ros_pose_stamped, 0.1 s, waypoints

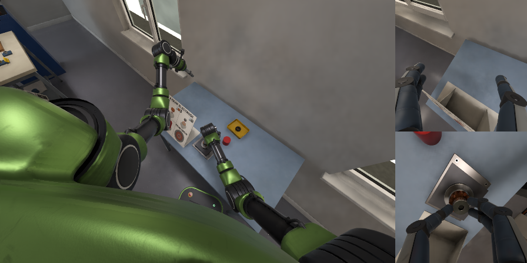R 491 120 959, -10 -4 -99, -95 -30 11, 26, tips 0 -23 145, 12 20 147, -12 20 147. L 771 416 1255, 57 21 -80, 5 -97 -22, 126, tips 0 75 145, 12 -74 147, -12 -74 147. Camera 96 27 1823, 45 18 -88, 38 -93 0
right_pose: {position: {x: 0.4912, y: 0.1203, z: 0.9586}, orientation: {x: 0.807, y: -0.588, z: -0.030, w: 0.044}}
right_gripper: {position: 0.0258}
right_thumb: {thumb_x: 0.0000, thumb_y: -0.0233, thumb_z: 0.1452}
right_index: {index_x: 0.0115, index_y: 0.0195, index_z: 0.1468}
right_middle: {middle_x: -0.0115, middle_y: 0.0196, middle_z: 0.1466}
left_pose: {position: {x: 0.7707, y: 0.4165, z: 1.2549}, orientation: {x: -0.948, y: 0.007, z: -0.297, w: 0.112}}
left_gripper: {position: 0.1261}
left_thumb: {thumb_x: 0.0000, thumb_y: 0.0752, thumb_z: 0.1454}
left_index: {index_x: 0.0115, index_y: -0.0741, index_z: 0.1465}
left_middle: {middle_x: -0.0115, middle_y: -0.0741, middle_z: 0.1465}

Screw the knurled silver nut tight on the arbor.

right_pose: {position: {x: 0.4913, y: 0.1212, z: 0.9572}, orientation: {x: 0.807, y: -0.588, z: -0.030, w: 0.044}}
right_gripper: {position: 0.0096}
right_thumb: {thumb_x: 0.0000, thumb_y: -0.0164, thumb_z: 0.1427}
right_index: {index_x: 0.0115, index_y: 0.0133, index_z: 0.1449}
right_middle: {middle_x: -0.0115, middle_y: 0.0142, middle_z: 0.1447}
left_pose: {position: {x: 0.7705, y: 0.4168, z: 1.2550}, orientation: {x: -0.948, y: 0.007, z: -0.298, w: 0.112}}
